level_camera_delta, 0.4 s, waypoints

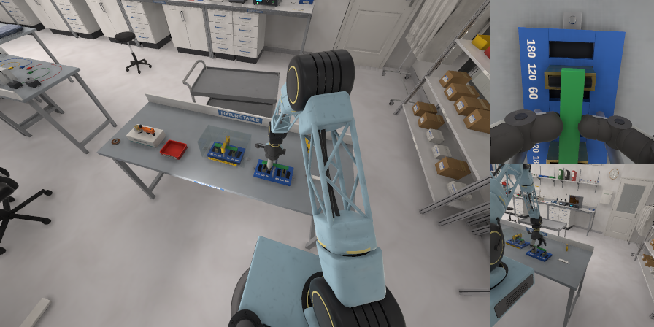R 155 880 641, 0 100 0, 31 -1 95, 13, tips 0 -21 157, 30 98 175, 0 16 159, -30 98 175. Base. Camera 963, 0 81 59, 100 0 0

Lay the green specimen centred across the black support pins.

R500502500500499500487t500512494i500500500m500481489r500500500
